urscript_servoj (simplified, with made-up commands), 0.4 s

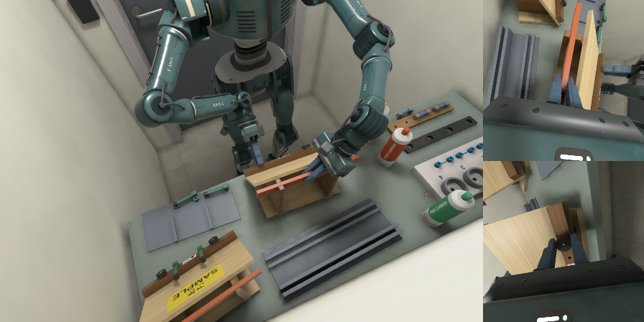R joints 75 37 -130 127 -5 -89 -144, 408 -160 71, 82 -5 -56, -56 7 -83, 28. L joints 76 3 -70 48 -85 72 -54, 578 -84 194, -4 -58 -81, -100 6 1, 9. Torso joints 484. Base. Camera 839 -321 842, -51 12 -86, 38 92 -10
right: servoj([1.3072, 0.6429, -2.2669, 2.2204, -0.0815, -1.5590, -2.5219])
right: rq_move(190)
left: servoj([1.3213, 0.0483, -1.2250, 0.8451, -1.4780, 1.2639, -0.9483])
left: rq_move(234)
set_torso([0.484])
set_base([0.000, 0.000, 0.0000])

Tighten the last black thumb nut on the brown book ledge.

right: servoj([1.1518, 0.7240, -2.0868, 2.2199, -0.1365, -1.5402, -2.1097])
right: rq_move(255)
left: servoj([1.3207, 0.0469, -1.2251, 0.8419, -1.4779, 1.2639, -0.9500])
left: rq_move(255)
